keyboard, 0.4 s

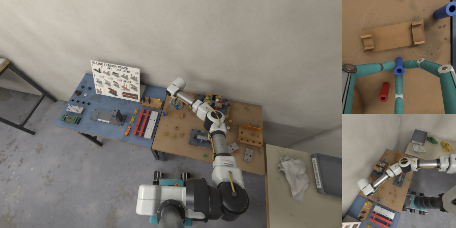R 52 1121 646, 0 100 0, -60 0 80, 18, tips 0 -15 199, 13 8 199, -14 8 199. Base. Camera 1172, 0 89 45, 100 0 0

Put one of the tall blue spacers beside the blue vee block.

> x17 thumb 0 13 -4 index -17 -10 -7 middle 18 -10 -7
